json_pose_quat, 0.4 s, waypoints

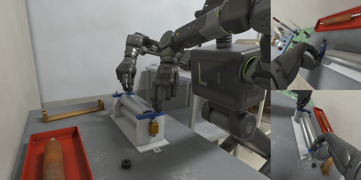R 455 -128 134, 0 0 -100, 68 74 0, 20, tips 16 29 124, 24 65 125, 6 63 125, -10 43 56, -22 42 51. L 448 116 134, 0 0 -100, -68 -73 0, 20, tips 14 -29 125, 23 -64 125, 6 -64 125, -10 -43 56, -22 -42 51. Base. Camera 738 584 340, -39 -88 -27, -92 40 0
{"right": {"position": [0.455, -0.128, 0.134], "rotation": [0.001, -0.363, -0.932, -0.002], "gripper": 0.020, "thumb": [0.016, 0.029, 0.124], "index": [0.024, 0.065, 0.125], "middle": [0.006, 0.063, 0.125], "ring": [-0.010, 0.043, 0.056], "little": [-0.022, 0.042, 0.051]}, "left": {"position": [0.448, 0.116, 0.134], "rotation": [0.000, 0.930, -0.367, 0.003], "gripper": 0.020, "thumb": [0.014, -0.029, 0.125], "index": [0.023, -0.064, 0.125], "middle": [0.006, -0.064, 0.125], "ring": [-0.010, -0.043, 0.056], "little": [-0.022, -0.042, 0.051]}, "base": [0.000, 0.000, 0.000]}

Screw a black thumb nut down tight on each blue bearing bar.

{"right": {"rotation": [-0.001, -0.632, -0.775, 0.002], "gripper": 0.005, "thumb": [0.016, 0.040, 0.122], "index": [0.023, 0.060, 0.124], "middle": [0.007, 0.058, 0.124], "little": [-0.021, 0.042, 0.051]}, "left": {"position": [0.448, 0.117, 0.133], "rotation": [0.000, 0.772, -0.636, 0.001], "gripper": 0.005, "thumb": [0.014, -0.040, 0.122], "index": [0.023, -0.061, 0.124], "middle": [0.006, -0.060, 0.124]}}
